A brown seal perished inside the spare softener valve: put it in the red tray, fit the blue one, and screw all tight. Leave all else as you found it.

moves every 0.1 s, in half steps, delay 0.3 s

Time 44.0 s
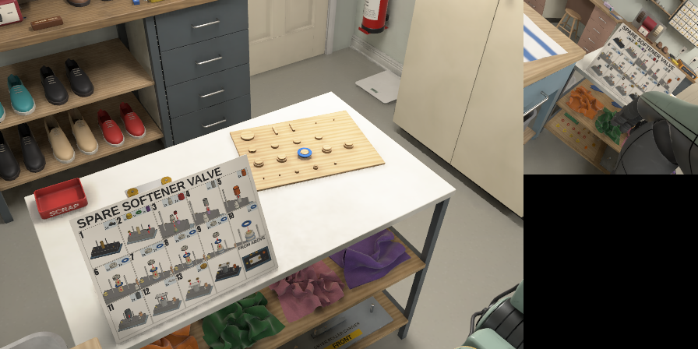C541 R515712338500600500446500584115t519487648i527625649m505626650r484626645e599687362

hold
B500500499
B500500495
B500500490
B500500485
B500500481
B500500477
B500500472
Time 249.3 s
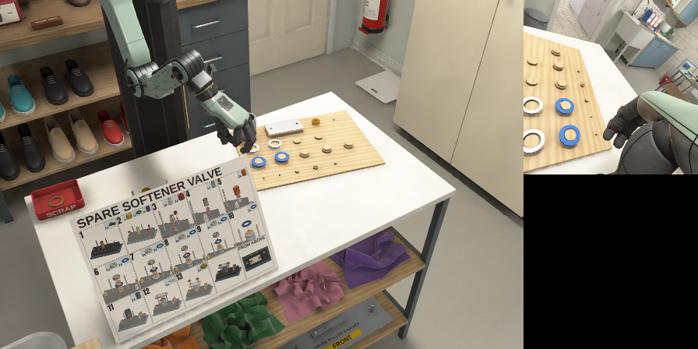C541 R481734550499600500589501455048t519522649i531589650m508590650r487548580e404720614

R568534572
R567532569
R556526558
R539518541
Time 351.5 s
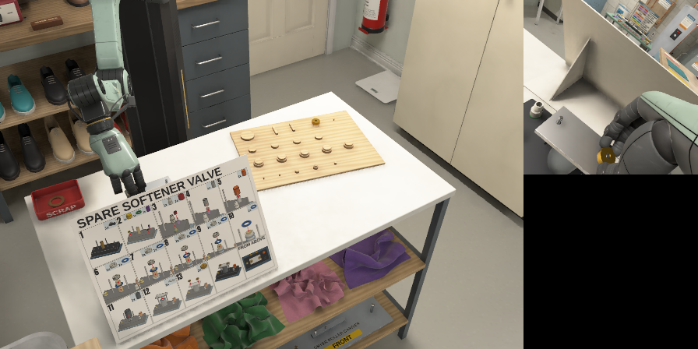C541 R417724489500600501548500412018t518537648i531574650m508575650r486548573e386708585

R502500501500580503500
R503500500500580503500
R503500500502580501500t504517495r500501498
R503500500502582501500
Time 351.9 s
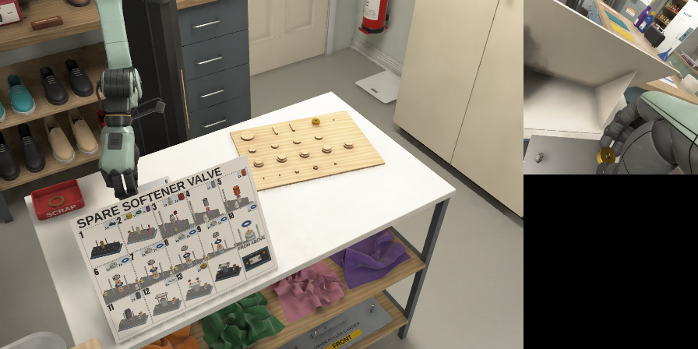C541 R417724489501600500488500401018t519537648i531574650m508574650r486550570e394711590

R501500498503582502500
R501500498503580502500t503513496i498493498m500493497r500501500
R503500500500556503500t501505499i499497499m500498499r500500501
Rt499500500i500501500m500501500
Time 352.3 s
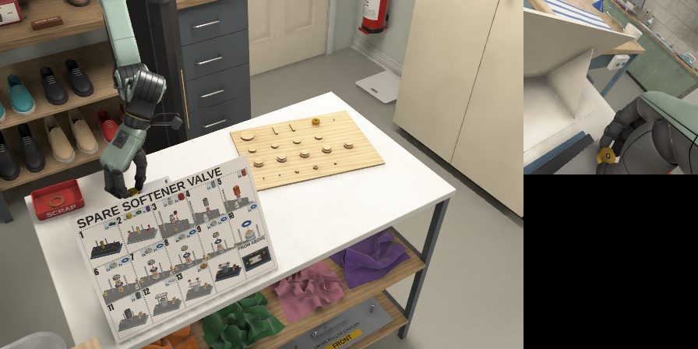C541 R417724489501600499432500426018t519537648i531574650m508574650r486551568e403706587

R502498501502476501500t500499500r500499500
R500500500503436500500i500501500m500501500
R500500500503420500500t500499500i500501500m500501500
R499500502500418500500t500498500i500502500m500503500
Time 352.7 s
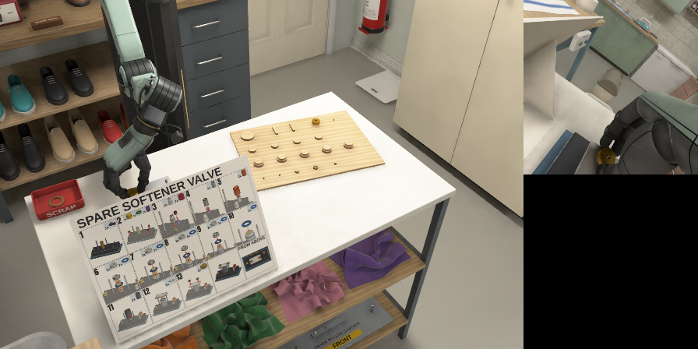C541 R417724488500600499414500450021t519535648i531575650m508575650r486551568e409699580

R499500502498418499500t500494500i500507500m500507500r500499503
R499502502500420500500i500506500m500507500r500499506
R497502500500420500500t500497500m500504500r500498509
R498500499500420497500r500499507
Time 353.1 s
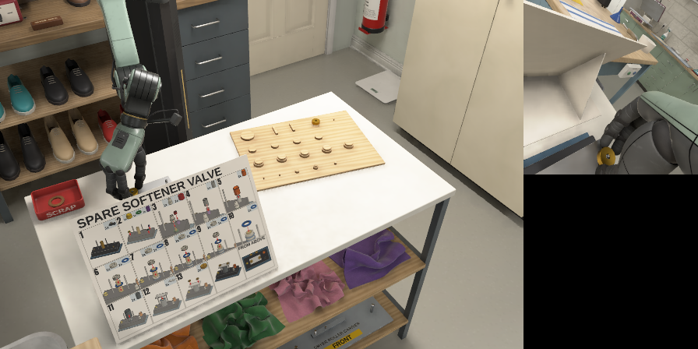C541 R417724489500600500457500410025t519534648i531577650m508578650r486551568e401707588

R497500500501422496500r500499506
R497500500501422498500i499500500
R498502499501420498500
R498502499501420498500
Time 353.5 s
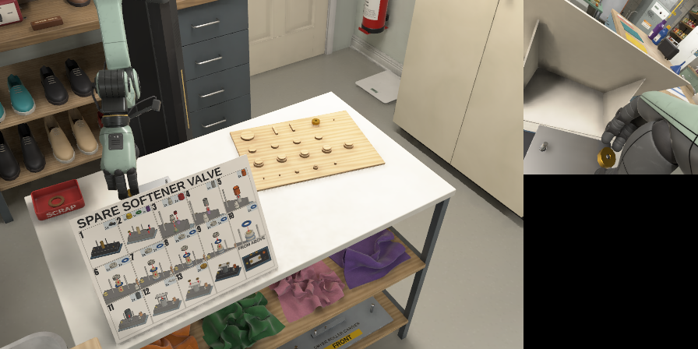C541 R417724489499600500518500402035t519529648i531583650m508583650r486548577e392711590

R498500499501422498500
R498500499502420497500
R497500500504418498500m500499500
R497498500503424500500t500503500i500496500m500496500
